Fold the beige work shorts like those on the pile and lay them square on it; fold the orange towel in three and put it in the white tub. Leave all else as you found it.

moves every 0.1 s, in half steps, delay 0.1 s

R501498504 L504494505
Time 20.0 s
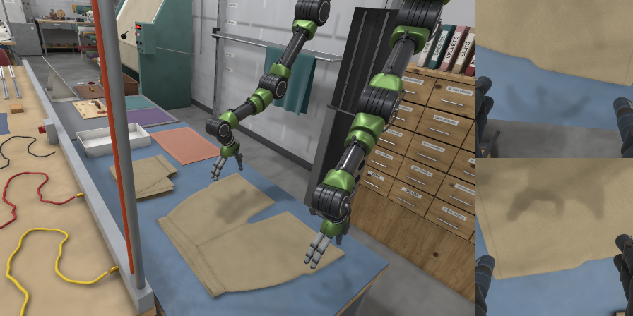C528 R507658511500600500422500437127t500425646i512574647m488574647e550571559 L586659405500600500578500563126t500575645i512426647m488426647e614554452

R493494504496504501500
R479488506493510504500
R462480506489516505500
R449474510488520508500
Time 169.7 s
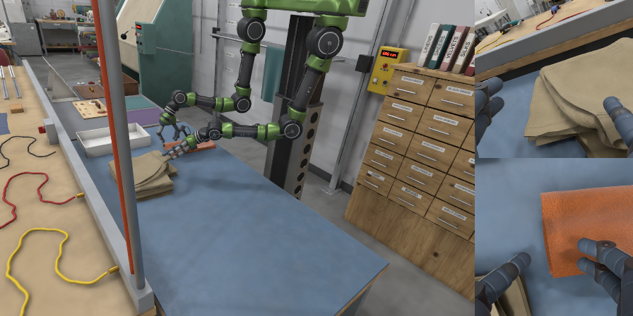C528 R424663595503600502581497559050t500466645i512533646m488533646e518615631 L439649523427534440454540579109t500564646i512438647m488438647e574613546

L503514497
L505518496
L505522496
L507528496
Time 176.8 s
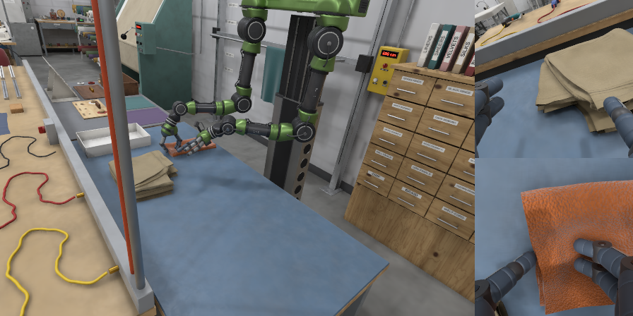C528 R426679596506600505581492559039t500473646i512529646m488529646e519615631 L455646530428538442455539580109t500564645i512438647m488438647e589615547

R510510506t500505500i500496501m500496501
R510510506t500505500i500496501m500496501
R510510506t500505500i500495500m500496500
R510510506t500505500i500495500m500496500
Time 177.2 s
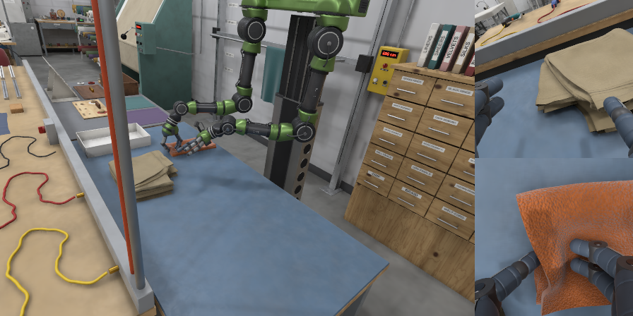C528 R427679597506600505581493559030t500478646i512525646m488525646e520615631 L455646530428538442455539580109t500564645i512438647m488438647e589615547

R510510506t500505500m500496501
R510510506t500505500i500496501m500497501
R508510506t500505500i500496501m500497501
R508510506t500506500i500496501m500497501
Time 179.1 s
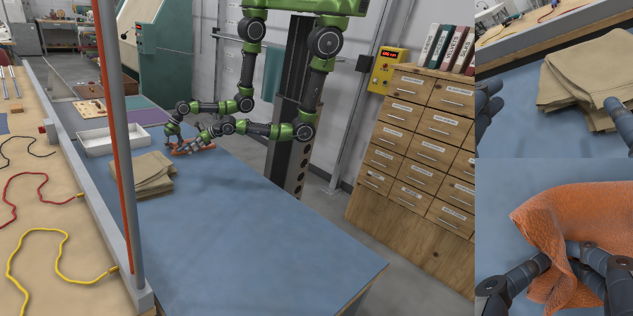C528 R429679598505600505581493559009t500490645i512515645m488515645e522615632 L455646530428538442455539580109t500564645i512438647m488438647e589615547

R508478506
R508468506495500505500
R508462506
R508458506497500505500
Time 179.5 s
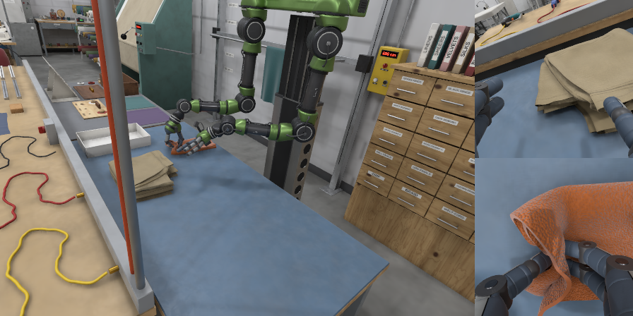C528 R430675599504600503581495559008t500490645i512515645m488515645e524615633 L455646530428538442455539580109t500564645i512438647m488438647e589615547

R508456506497500505500
R508454506497500505500
R506452507497500505500
R506452507497500503500
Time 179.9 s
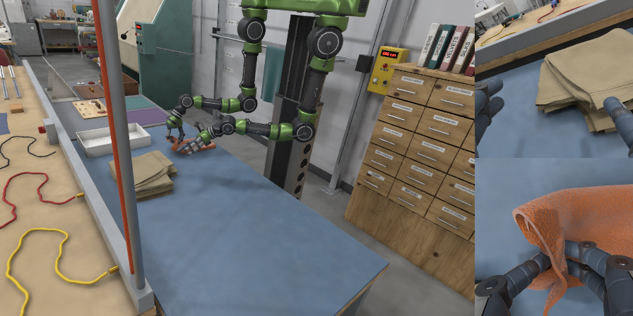C528 R431668600501600501581498559008t500490645i512515645m488515645e527615634 L455646530428538442455539580109t500564645i512438647m488438647e589615547

R508450506497500503500
R508446508497498503500
R511442509495498505500
R511440509
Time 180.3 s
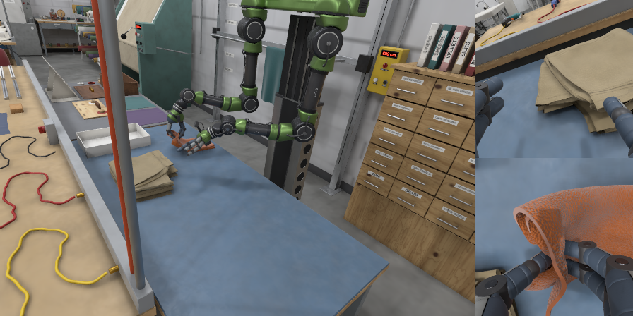C528 R432660601500600499581501559008t500490645i512515645m488515645e529615634 L455646530428538442455539580109t500564645i512438647m488438647e589615547

R511438511497500505500
R510436512497500505500
R510434512497498505500
R510434512497498505500
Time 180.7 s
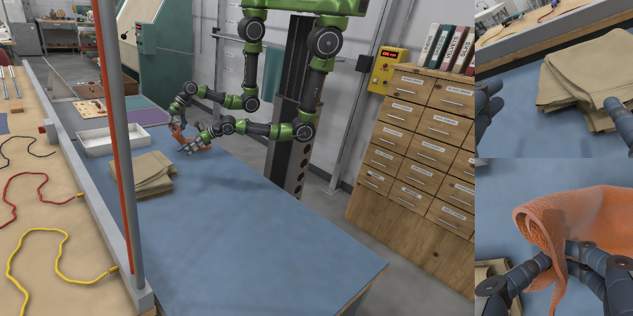C528 R433650603497600497581504559008t500490645i512514645m488515645e531615634 L455646530428538442455539580109t500564645i512438647m488438647e589615547

R510434512497498503500
R510434512497498503500
R505434511497498503500
R503436510497498505500
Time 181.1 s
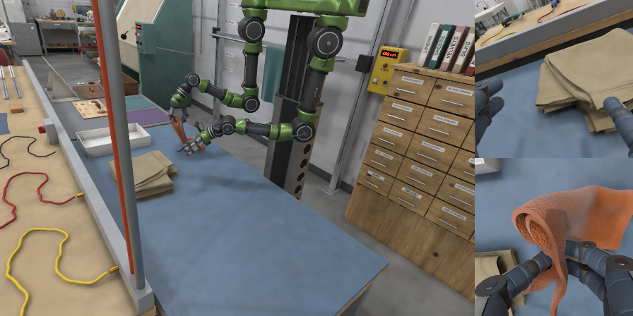C528 R434640605495600496580507560008t500490645i512514645m488515645e531615634 L455646530428538442455539580109t500564645i512438647m488438647e589615547

R500438506497498505500
R496440507
R492440508497500503500
R490440509497498503500
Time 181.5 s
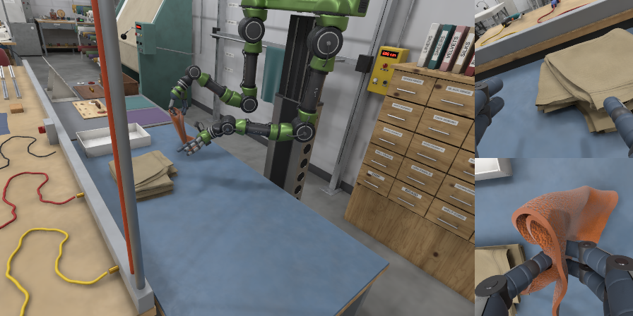C528 R433630606493600494579510560008t500490645i512514645m488515645e528615634 L455646530428538442455539580109t500564645i512438647m488438647e589615547

R486440508497498505500
R484442509497498505500
R482444509
R483446507497498503500
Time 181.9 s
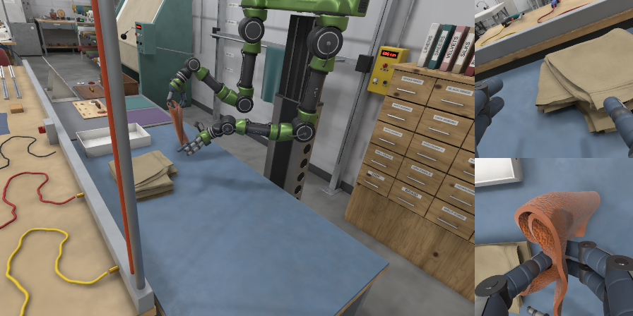C528 R431621607490599492579512561008t500490645i512514645m488515645e522615632 L455646530428538442455539580109t500564645i512438647m488438647e589615547

R483450507
R483454507
R483460507
R485462504
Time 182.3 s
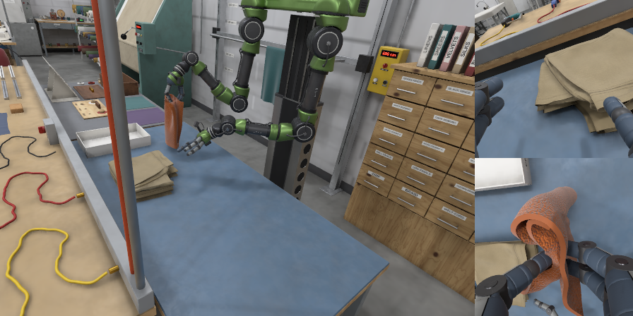C528 R427613608490599491578514561008t500490645i512514645m488515645e515614632 L455646530428538442455539580109t500564645i512438647m488438647e589615547

R485466504
R485466504
R485468504
R485468504
